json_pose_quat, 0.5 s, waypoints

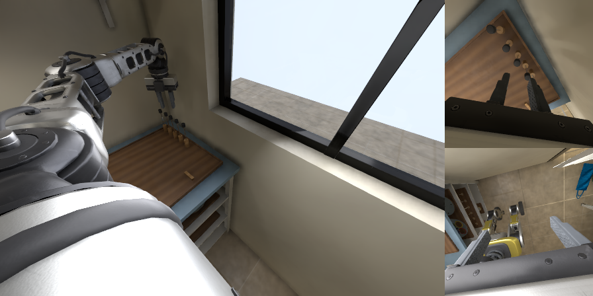R 249 -205 407, 0 0 -100, 0 -100 0, 110. L 394 648 206, 0 -1 -100, 67 -74 0, 34. Base. Head 43 44. Camera 100 56 541, 53 49 -69, 68 -73 0
{"right": {"position": [0.249, -0.205, 0.407], "rotation": [0.000, -1.000, 0.000, 0.000], "gripper": 0.110}, "left": {"position": [0.394, 0.648, 0.206], "rotation": [0.003, 0.932, 0.361, -0.002], "gripper": 0.034}, "base": [0.000, 0.000, 0.000], "head": [0.751, 0.760]}

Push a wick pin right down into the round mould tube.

{"left": {"position": [0.400, 0.661, 0.142], "rotation": [-0.001, 0.927, 0.376, 0.001]}}
